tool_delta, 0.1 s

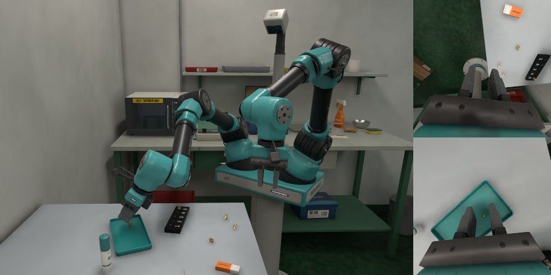R -245 474 856, -49 87 8, 15 0 99, 28. L 170 323 766, -2 100 -5, -96 0 29, 28. Camera 526, 0 25 97, 100 -1 0

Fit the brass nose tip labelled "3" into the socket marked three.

R494500512500500499491 L500500500
